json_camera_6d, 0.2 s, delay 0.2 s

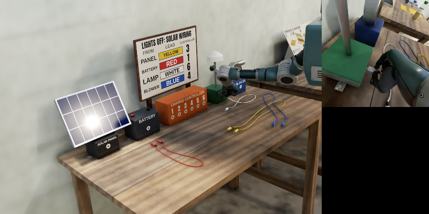R 376 -56 2027, -16 80 58, 78 -26 57, 0, tips 17 35 106, 19 56 108, 7 45 63, -11 43 57, -22 42 52. Base. Camera 770, -8 -92 -37
{"arm": {"position": [0.376, -0.056, 2.027], "rotation": [-0.610, -0.539, 0.581, 0.777, -0.261, 0.573], "gripper": 0.000, "thumb": [0.017, 0.035, 0.106], "index": [0.019, 0.056, 0.108], "middle": [0.007, 0.045, 0.063], "ring": [-0.011, 0.043, 0.057], "little": [-0.022, 0.042, 0.052]}, "base": [0.000, 0.000, 0.000]}

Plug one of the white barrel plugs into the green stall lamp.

{"arm": {"position": [0.368, -0.059, 2.034], "rotation": [-0.610, -0.541, 0.578, 0.776, -0.261, 0.574], "gripper": 0.000, "thumb": [0.021, 0.055, 0.094], "index": [0.023, 0.037, 0.095], "middle": [0.006, 0.045, 0.064], "ring": [-0.011, 0.043, 0.056], "little": [-0.021, 0.041, 0.051]}, "base": [0.000, 0.000, 0.000]}
